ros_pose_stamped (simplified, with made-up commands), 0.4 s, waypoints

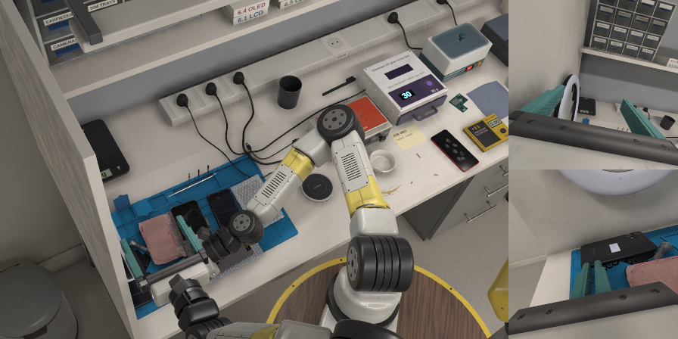R 571 -89 19, 67 62 -41, 68 -74 0, 9. L 554 -44 381, 68 -72 -14, -73 -69 -2, 110. Camera 297 470 1474, 8 -55 -83, -97 -25 8
right_pose: {position: {x: 0.5712, y: -0.0887, z: 0.0191}, orientation: {x: -0.782, y: -0.304, z: -0.507, w: 0.199}}
right_gripper: {position: 0.0092}
left_pose: {position: {x: 0.5539, y: -0.0442, z: 0.3812}, orientation: {x: 0.689, y: -0.305, z: 0.606, w: 0.254}}
left_gripper: {position: 0.1100}

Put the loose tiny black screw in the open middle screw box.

right_pose: {position: {x: 0.5742, y: -0.0914, z: 0.0195}, orientation: {x: -0.790, y: -0.282, z: -0.512, w: 0.185}}
right_gripper: {position: 0.0096}
left_pose: {position: {x: 0.5539, y: -0.0446, z: 0.3812}, orientation: {x: 0.689, y: -0.305, z: 0.607, w: 0.254}}
